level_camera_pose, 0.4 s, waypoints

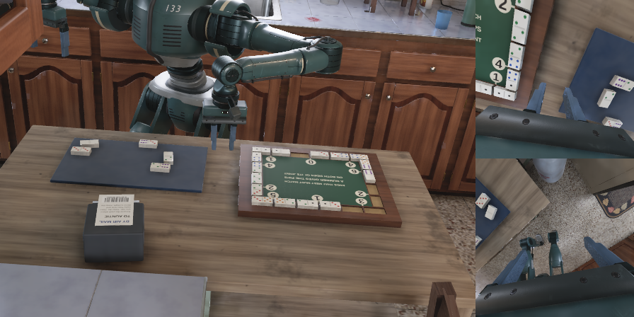R -505 584 1593, 0 100 0, -88 0 48, 110. L 11 726 1331, 1 100 0, -100 1 -7, 35. Base. Camera 1647, 3 50 87, 100 -7 0
R374646648500600500412500548110 L503682583501600500400501493035 B500500500

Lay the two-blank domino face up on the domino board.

L472685585500600501400500490035
